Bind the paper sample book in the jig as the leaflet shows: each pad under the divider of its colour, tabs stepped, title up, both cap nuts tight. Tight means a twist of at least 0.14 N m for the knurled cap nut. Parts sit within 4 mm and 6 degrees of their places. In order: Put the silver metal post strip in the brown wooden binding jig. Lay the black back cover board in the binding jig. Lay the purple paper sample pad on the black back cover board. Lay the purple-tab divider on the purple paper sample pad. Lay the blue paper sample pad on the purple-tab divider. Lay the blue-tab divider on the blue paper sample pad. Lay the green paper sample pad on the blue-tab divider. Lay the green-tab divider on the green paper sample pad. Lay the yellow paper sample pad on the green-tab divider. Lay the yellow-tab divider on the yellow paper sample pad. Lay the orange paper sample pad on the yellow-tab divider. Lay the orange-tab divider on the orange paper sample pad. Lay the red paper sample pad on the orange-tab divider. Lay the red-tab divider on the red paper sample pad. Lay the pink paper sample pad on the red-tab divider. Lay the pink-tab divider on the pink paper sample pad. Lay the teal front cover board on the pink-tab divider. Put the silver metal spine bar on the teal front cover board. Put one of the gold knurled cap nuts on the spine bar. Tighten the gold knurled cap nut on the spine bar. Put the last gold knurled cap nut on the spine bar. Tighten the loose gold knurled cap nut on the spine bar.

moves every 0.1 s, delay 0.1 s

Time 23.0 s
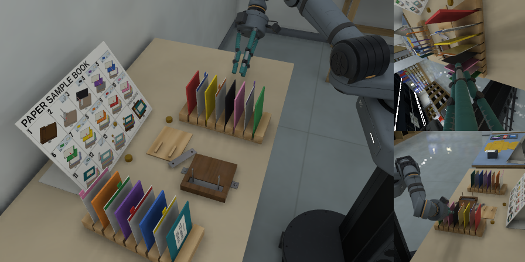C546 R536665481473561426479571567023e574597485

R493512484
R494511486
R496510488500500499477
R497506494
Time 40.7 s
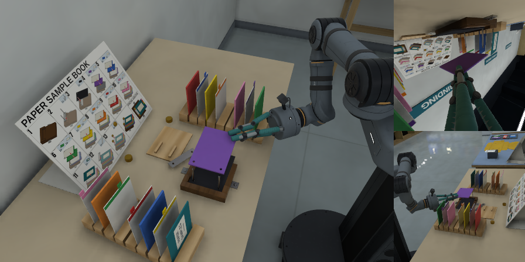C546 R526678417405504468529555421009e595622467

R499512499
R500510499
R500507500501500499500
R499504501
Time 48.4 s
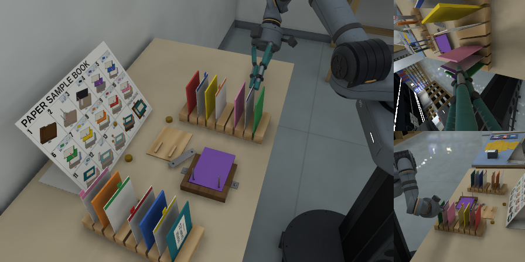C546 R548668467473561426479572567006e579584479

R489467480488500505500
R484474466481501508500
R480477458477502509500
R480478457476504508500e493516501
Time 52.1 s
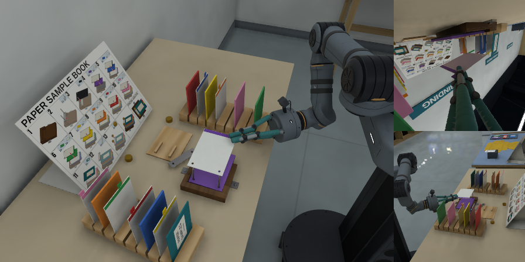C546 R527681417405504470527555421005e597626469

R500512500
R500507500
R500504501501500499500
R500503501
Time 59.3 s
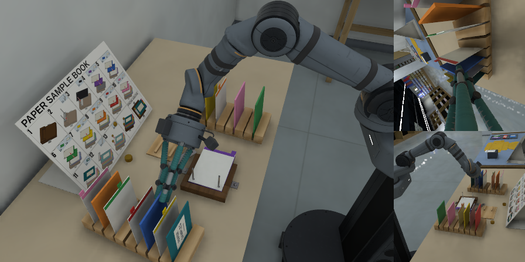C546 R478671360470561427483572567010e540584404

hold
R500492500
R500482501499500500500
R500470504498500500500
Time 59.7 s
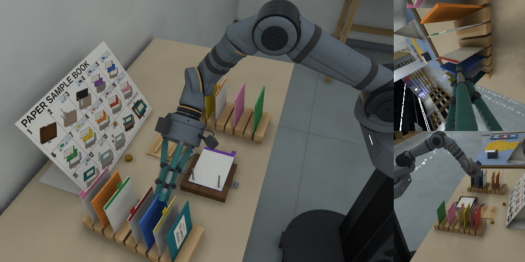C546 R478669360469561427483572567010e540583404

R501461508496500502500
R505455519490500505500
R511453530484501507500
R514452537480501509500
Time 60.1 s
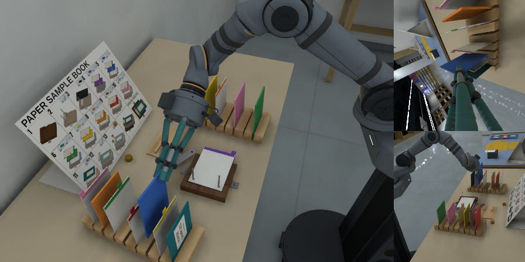C546 R480652366466552422480577560010e545575408

R515454537479501509500
R520464535478505504500
R525476532478508498500
R529490527479510493500
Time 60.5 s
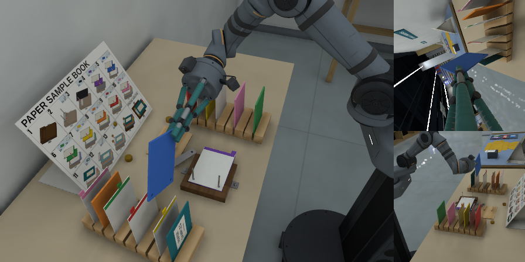C546 R488635382456524413476590537010e551572423

R531500522480511489500
R532507518481512488500
R533512516482512488500
R535515515481512487500
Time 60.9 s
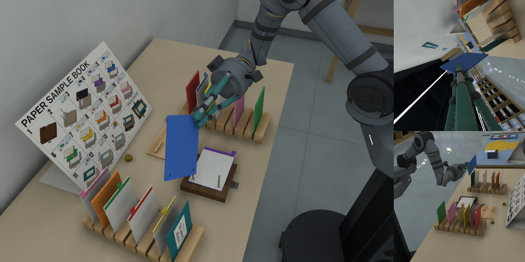C546 R501635391443507419495599512010e557574435

R536518514481512487500
R535519513482512487500
R535519513482512487500
R534520513482512487500e537533536
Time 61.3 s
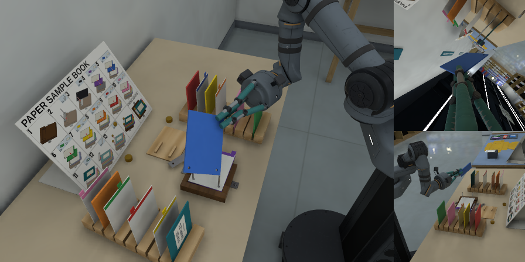C546 R516643397428499431514598484010e566583450

R530521514482512487500e544534529
R524523515481511487500e544534521
R517526516482511487500
R509531518482512487500
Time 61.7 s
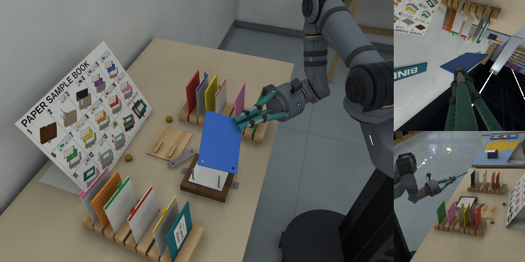C546 R528652404416495447524585454009e584598463

R502533521482512487500
R497533522483512487500
R495532520485511488500
R495529515488509491500
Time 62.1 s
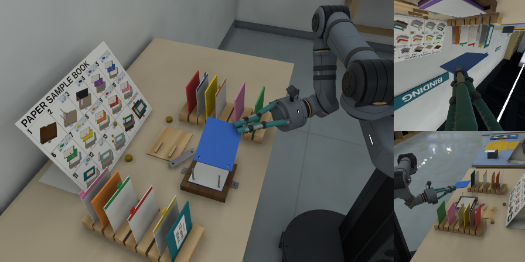C546 R528666413407500464527565429009e596614469

R496525510492506493500
R498521506496503496500
R500516502e502515503
R500509501
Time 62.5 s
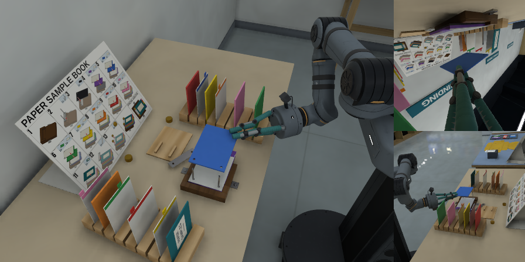C546 R527676417404503471526555421009e597623470

R500503500500500499500
R500500499
hold
R500500500
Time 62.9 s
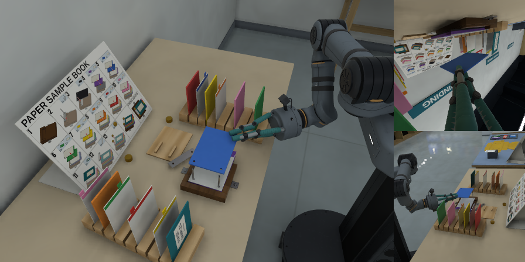C546 R527678417405504471527555421009e598625471

hold
hold
hold
R499504500
R498509500
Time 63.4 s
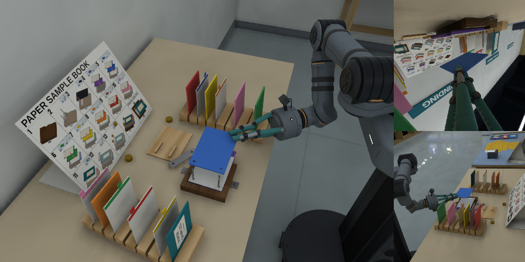C546 R527678417405504471527555421009e598625471

R498512500501500500500
R498513500
R499510500501500499500
R500507500
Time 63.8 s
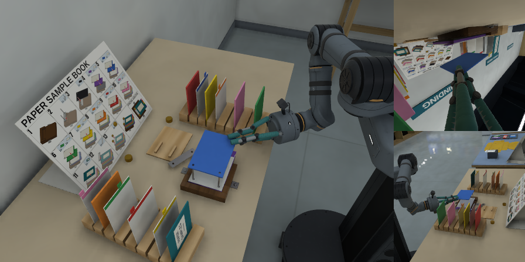C546 R526682417405504471527555421009e596629470

R500504501501500499500
R499502501
R499501500
R500501499
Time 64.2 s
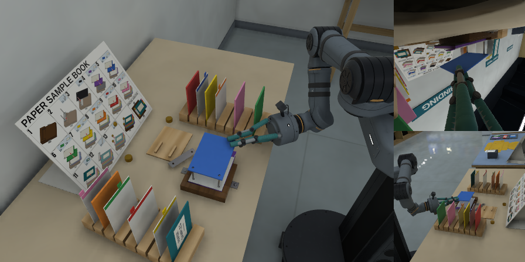C546 R526685417405506470528556422009e595630470

R501501499
hold
R501500500
R501501501
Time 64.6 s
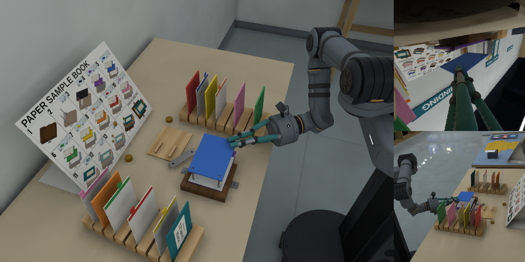C546 R526685417405506471527556422009e596631469

R500501501501500500500
R499502500
R499504499502500499500
R500507499503500499500
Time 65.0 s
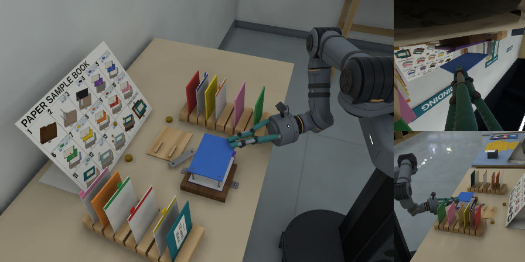C546 R526686417405506470528557422009e596631469

R500509499505500498500
R500510499507500497500
R500510499507500497500
R500509499506500498510
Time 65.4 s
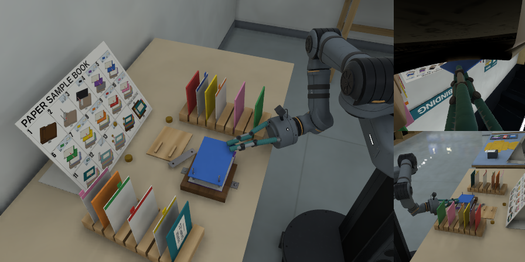C546 R526689417405511471530561427009e595630468

R499505500503500499506
hold
R500500500
hold
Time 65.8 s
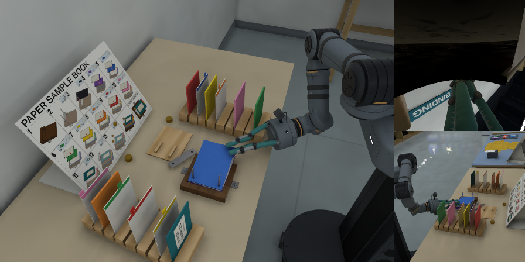C546 R526692416405514472531565430016e594630467

hold
hold
R505500505
R510500510
R516500513
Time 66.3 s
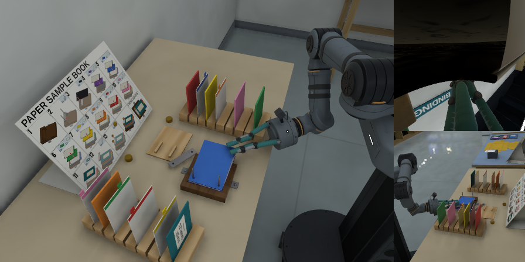C546 R527692418405514472531564430016e596630468

R519498513500500500507
R521486510502499500500
R521472506504496501500
R524459505509491503500
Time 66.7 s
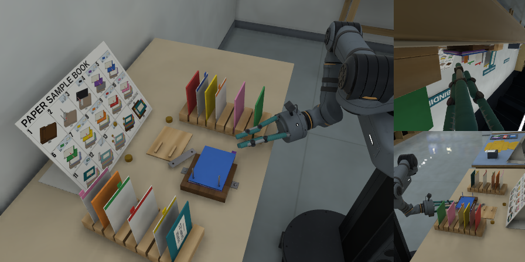C546 R535688423405515472531566431023e609627471

R528450505514486506500
R529447506517484507500
R526448509518483508500
R517455515518482508500
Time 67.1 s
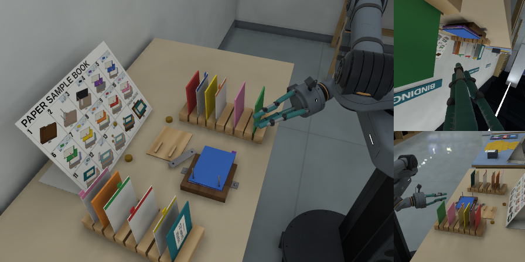C546 R547667425411516458537581454023e618602473

R506465523517481508500
R494476533517481509500
R484485542518482510500
R475492548518483509500
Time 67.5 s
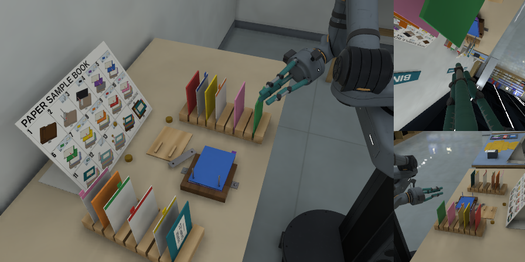C546 R549653437424522440536593489023e607580472

R470495551518483509500
R468497552518483509500
R468498553518484509500
R469498553518485509500
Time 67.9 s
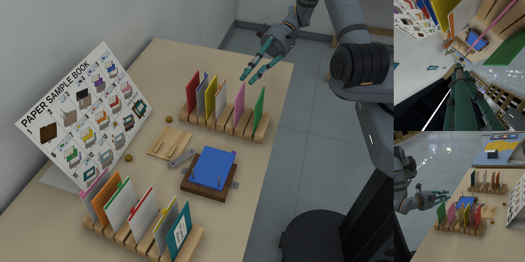C546 R537652459439533428524594523023e589579478

R469498553518485508500
R468498553519484508500
R468500551519484509500
R471505542519485509500
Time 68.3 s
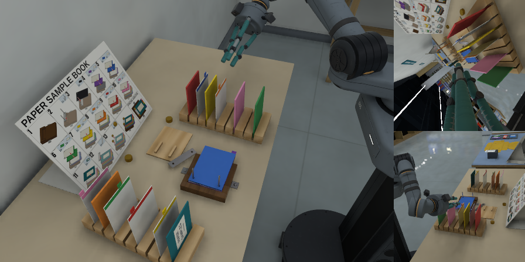C546 R524651482454547425504586551023e577586488

R474511531518486508500
R479518516515489507500
R484523505511492506500
R489523499506496504500e491517497
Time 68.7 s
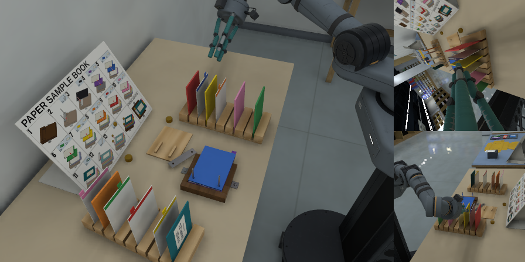C546 R515657493464560428484571568023e570599496

R493519496e494512495
R496511497e497505495
hold
hold
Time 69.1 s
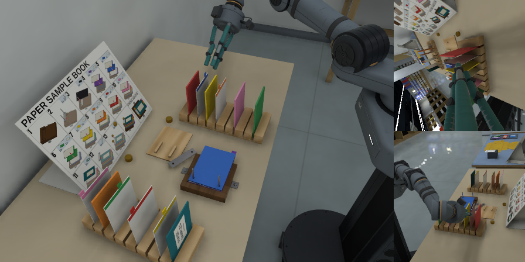C546 R512664492464561430480569570023e568604495

hold
R498505494
R496509487
R494511483
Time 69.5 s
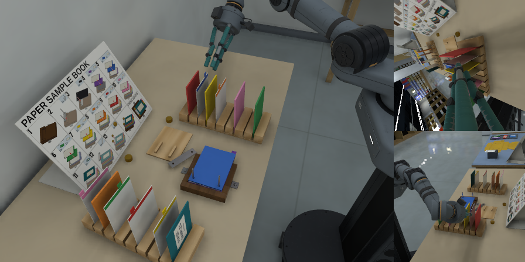C546 R512665491464561430480569570023e567604494

R494512483
R494512486
R496510489500499500490
R499505493500498500500
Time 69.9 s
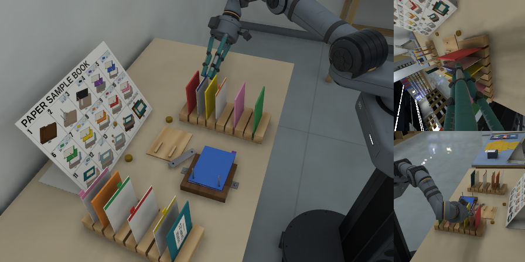C546 R509670484464561430480569570023e564603489

R501502497500496499500
R502500499500495499500
R502500499500495499500
R502500499500497500500
